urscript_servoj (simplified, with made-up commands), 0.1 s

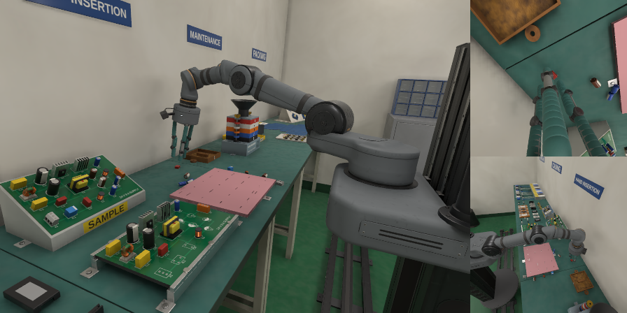R joints 34 -21 64 36 -19 84 39, 738 -185 48, 17 4 -98, -96 -23 -17, 34. Torso joints 661. Base. Camera 152 669 353, 36 -89 -28, -92 -39 5
servoj([0.5857, -0.3655, 1.1251, 0.6292, -0.3376, 1.4619, 0.6741])
rq_move(188)
set_torso([0.661])
set_base([0.000, 0.000, 0.0000])

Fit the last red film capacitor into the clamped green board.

servoj([0.5448, -0.3379, 1.1736, 0.5905, -0.3347, 1.4487, 0.6913])
set_base([0.000, 0.000, 0.0001])
